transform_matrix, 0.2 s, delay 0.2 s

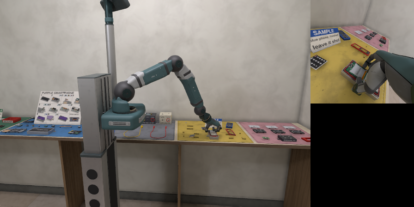R 596 349 877, -3 33 -94, 99 12 1, 22, tips 17 21 107, 17 72 108, 6 44 67. Base. Camera 359 -1070 1405, -12 97 -22, 99 12 -1
matrix: -0.121 0.992 -0.031 0.596 0.937 0.125 0.327 0.349 0.328 0.010 -0.945 0.877; gripper: 0.022; thumb: 0.017 0.021 0.107; index: 0.017 0.072 0.108; middle: 0.006 0.044 0.067
base: 0.000 0.000 0.000

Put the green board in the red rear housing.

matrix: -0.122 0.992 -0.032 0.595 0.936 0.126 0.328 0.350 0.329 0.010 -0.944 0.876; gripper: 0.030; thumb: 0.016 0.016 0.107; index: 0.016 0.078 0.108; middle: 0.006 0.044 0.069
